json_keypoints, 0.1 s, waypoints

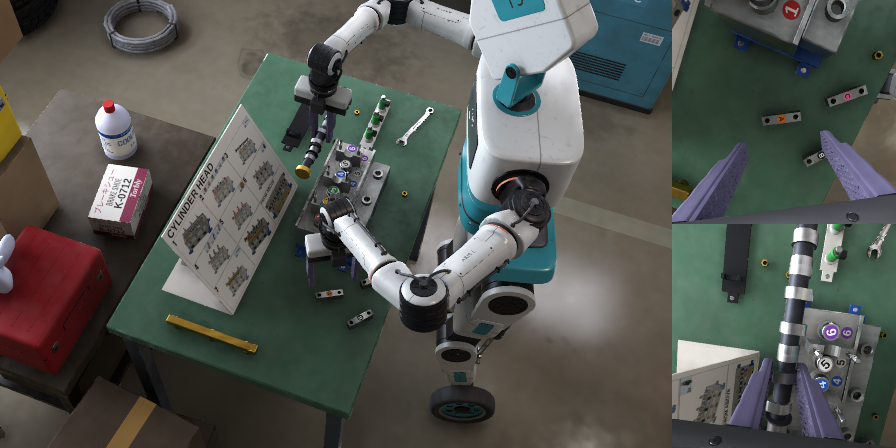R 482 -119 1002, -1 0 -100, -96 27 1, 29. L 420 245 922, 0 0 -100, -96 -27 0, 90. Base. Camera 401 1168 2517, 1 -56 -83, -100 -8 4
{"right": {"points": [483.1, -118.2, 1121.9, 505.7, -125.1, 1001.8, 458.9, -112.1, 1002.1]}, "left": {"points": [419.8, 244.6, 1041.7, 367.1, 230.0, 921.6, 472.9, 259.4, 921.8]}, "base": [0.0, 0.0, 0.000]}

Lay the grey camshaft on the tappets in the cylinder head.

{"right": {"points": [464.8, -79.2, 1135.9, 473.8, -82.1, 1015.9, 454.5, -76.8, 1016.0]}, "left": {"points": [419.1, 245.3, 1041.6, 366.5, 230.6, 921.4, 472.3, 260.0, 921.7]}}
